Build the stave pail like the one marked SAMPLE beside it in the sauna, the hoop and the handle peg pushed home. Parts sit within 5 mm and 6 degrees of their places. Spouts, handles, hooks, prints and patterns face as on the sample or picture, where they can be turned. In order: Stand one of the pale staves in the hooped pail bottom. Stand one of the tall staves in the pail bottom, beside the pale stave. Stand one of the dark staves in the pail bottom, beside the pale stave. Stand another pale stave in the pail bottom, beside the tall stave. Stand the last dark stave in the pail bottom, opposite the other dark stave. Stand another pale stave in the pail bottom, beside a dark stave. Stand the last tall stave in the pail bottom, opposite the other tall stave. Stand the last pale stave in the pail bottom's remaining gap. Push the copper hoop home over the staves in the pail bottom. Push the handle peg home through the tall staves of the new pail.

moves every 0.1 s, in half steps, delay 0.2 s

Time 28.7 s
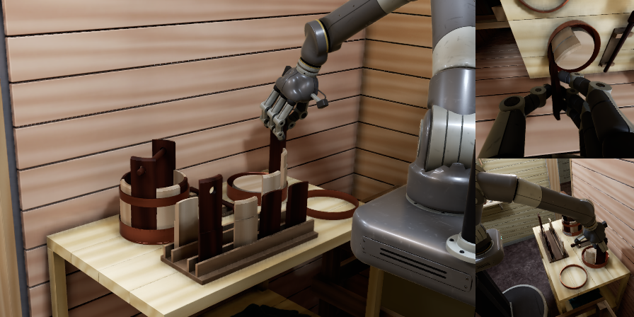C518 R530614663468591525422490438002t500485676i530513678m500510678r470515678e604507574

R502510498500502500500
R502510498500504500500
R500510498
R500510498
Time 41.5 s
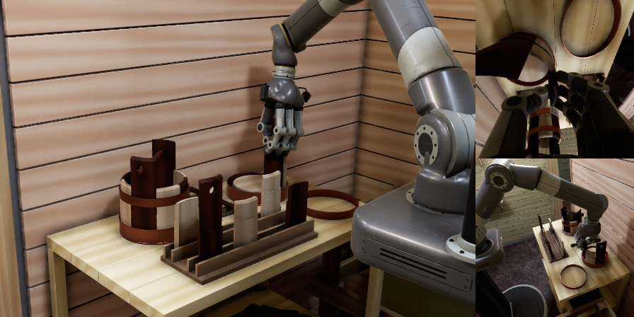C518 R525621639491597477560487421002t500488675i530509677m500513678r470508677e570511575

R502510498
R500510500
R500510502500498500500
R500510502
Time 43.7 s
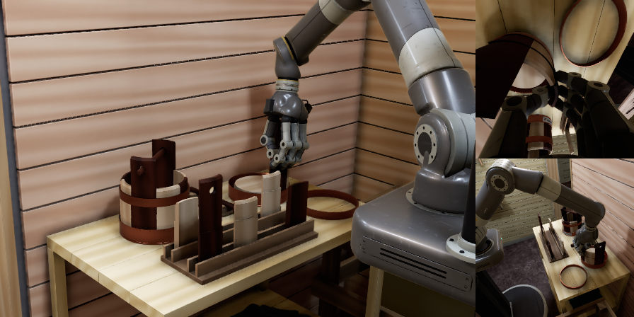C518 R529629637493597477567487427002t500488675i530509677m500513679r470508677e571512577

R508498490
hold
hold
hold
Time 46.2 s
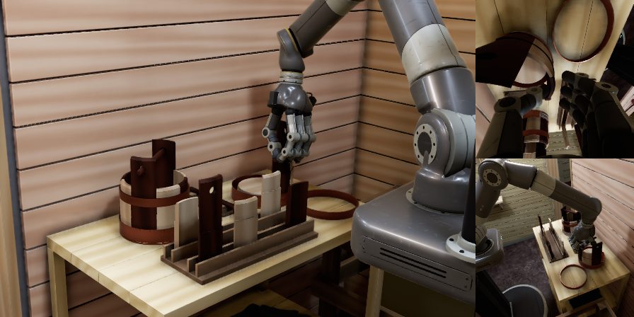C518 R530621633493597477567487427022t500476676i530522678m500522678r470522678e573507572

R478488413500498500500
R477494405
R477496407500498500500e505468450
R479498418e507474460
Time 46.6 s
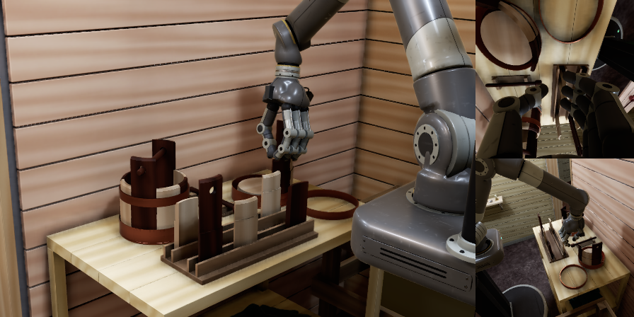C518 R526616616493597477568488428025t500475676i530523678m500523678r470523678e573498561

R485498438
R492498467498498500500
R498498490
hold
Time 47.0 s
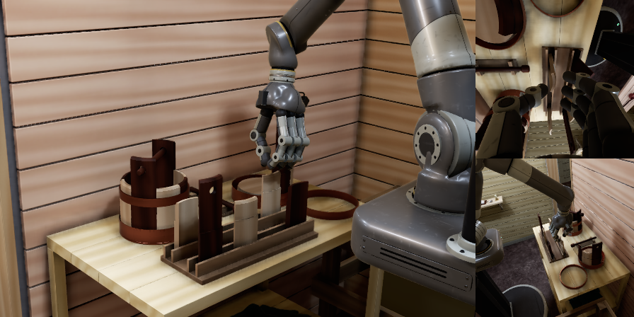C518 R522616601493597477568488428025t500475676i530523678m500523678r470523678e574492551

hold
hold
R498522500500500498500t500504500i500496500m500496500r500496500
R498544502502500498500t500504499i500498500m500498500r500498500
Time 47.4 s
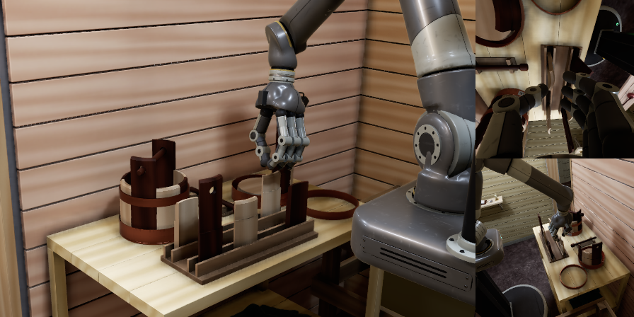C518 R522615599493597476569487429025t500475676i530523678m500523678r470523678e574491551

R498552502t500513495i500493498m500493498r500494498
R500546500t500503499i500498499m500498499r500499499
R502526500t500510496i500494498m500494498r500495498
R500506500t500496502i500500501m500500501r500500501
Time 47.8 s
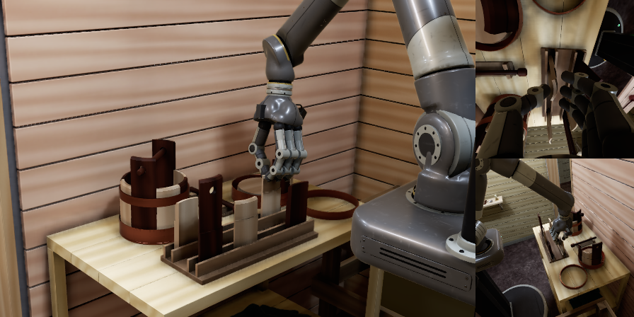C518 R522625600494597476569487429013t500482674i530519677m500519677r470519677e572494554

Rt500501500i500499500m500499500
Rt500497503i500500502m500500502r500501502
R500500500t500501502i500497501m500497501r500497501
Ri500496501m500496501r500496501
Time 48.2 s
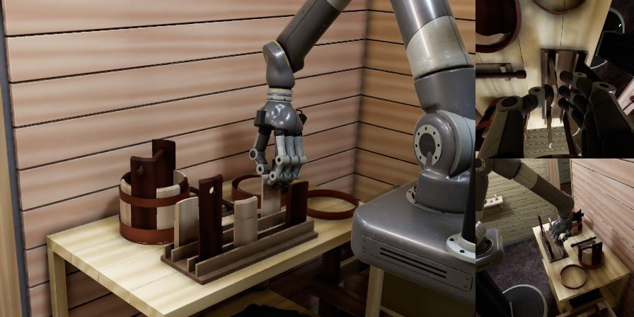C518 R522627599494597477569487429011t500483674i530517677m500517677r470519678e571495556

Rt500503501i500495500m500494500r500494500
Rt500505501i500494500m500494500r500494500
Rt500501500i500494500m500499500r500494500
Rt500499500i500494500r500494500
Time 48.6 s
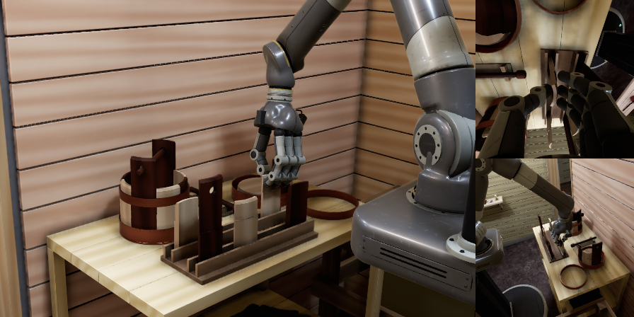C518 R522627599494597477569487429006t500484676i530513678m500514679r470514679e571495556

Rt500508496i500497498m500493497r500496498
Rt500520491i500492496m500487495r500492496
Rt500529485i500488493m500483493r500488493
Rt500529485i500487494m500482493r500487494
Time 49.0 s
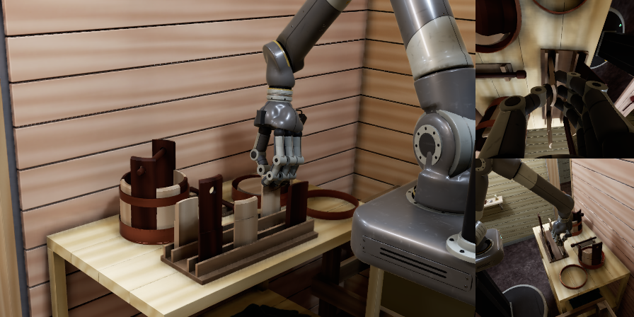C518 R522627600494597477569487429004t500485676i530508678m500513679r470509678e571495556

Rm500482492
Rt500527485i500487494m500481492
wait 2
R500470500
R500440502500498500500
R500426512502488502500
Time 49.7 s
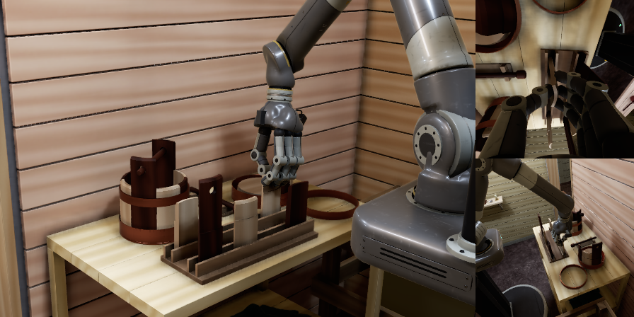C518 R522626599494597477569487429002t500488675i530508677m500513679r470508677e571495556

R499428529505472503500
R498432543509458504500
R497436551511448504500
R497442551509446503500e508506513
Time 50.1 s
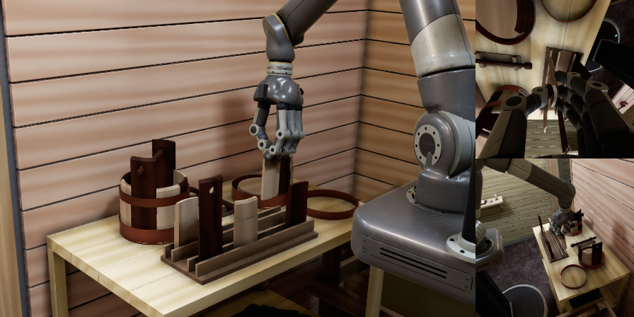C518 R522610604495598479579491439002t500488675i530508677m500513679r470508677e574491550

R496448554509446503500
R496454556509444503500
R498462553508444501500
R498476553508444501500
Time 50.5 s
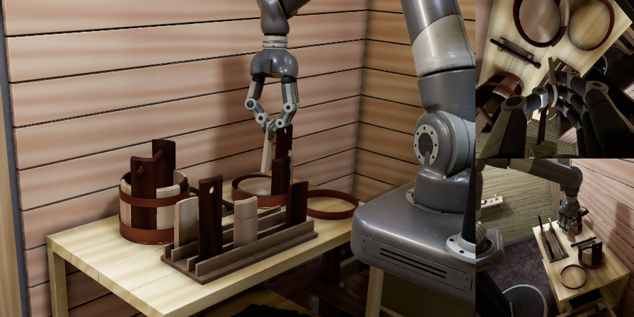C518 R521597616500599486597497477002t500488675i530508677m500513679r470508677e575492552

R496486554506444499500
R496494554506444499500
R496498554506444499500
R498498553506444497500
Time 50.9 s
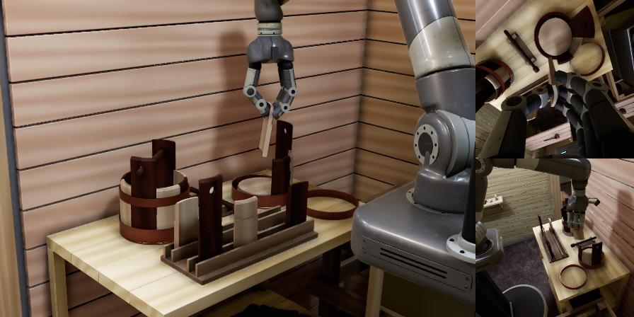C518 R520592628505600492598497520002t500488675i530508677m500513679r470508677e574495557

R498500553505444495500
R496500554505444495500
R496500554505446495500e494526532
R498500553503446493500
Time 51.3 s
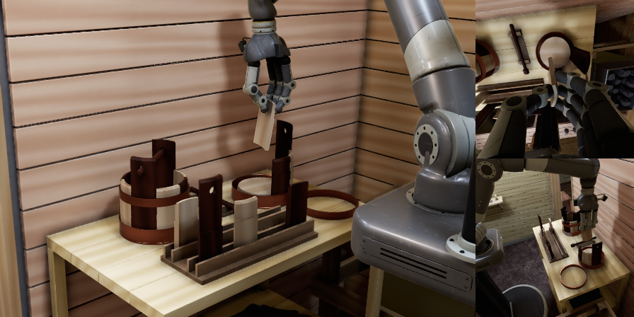C518 R520592641510599499580493560002t500488675i530508677m500513679r470508677e571500564

R498504553503444491500
R496514554503444491500
R495526552501444492500
R497550551500446490500
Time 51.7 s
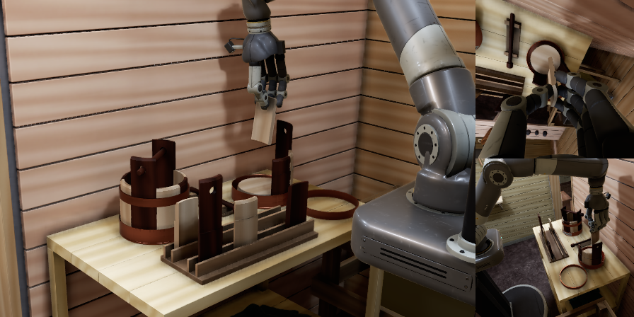C518 R519592651514599505552489585002t500488675i530508677m500513679r470508677e569507571

R496572547500452490500
R499584537501464492500
R503582526501478494500e495540529
R508568511501496496500
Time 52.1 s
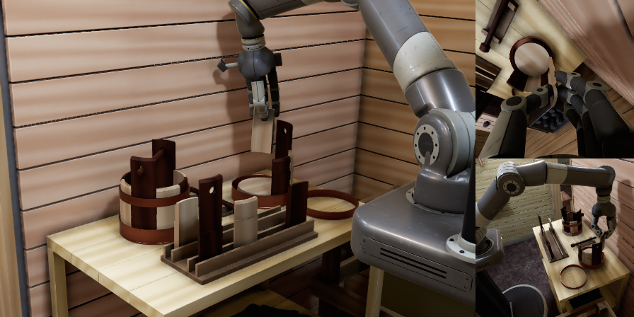C518 R518606664519598511510487599002t500488675i530508677m500513679r470508677e565517578

R510550500502510500500
R505524495500510502500
hold
Ri500488494m500480491r500488494
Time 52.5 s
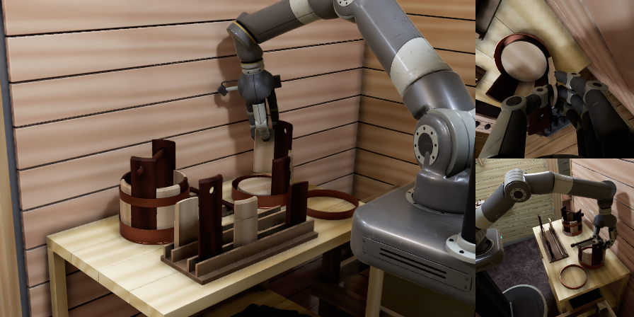C518 R520619666521597511508487599002t500488675i530508677m500513679r470508677e564523583

R500500500
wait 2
R502500498502500500500
R501504494
R500504490
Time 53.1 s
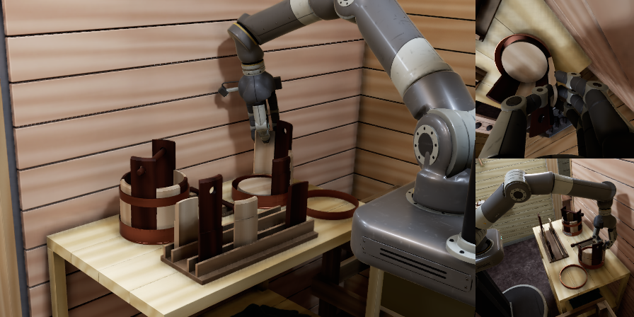C518 R520619666520597511509487599002t500488675i530508677m500513679r470508677e564524583

R499506494
R500506500
R501508506
R503510506500502500500
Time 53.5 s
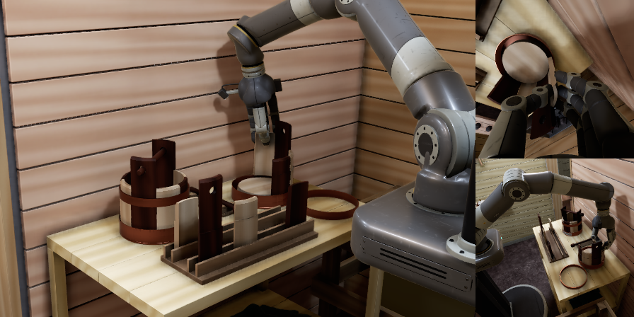C518 R520621664521597512509486599002t500488675i530508677m500513679r470508677e564522583

R503510504
R500510500
R500510498502502500500
R502510498
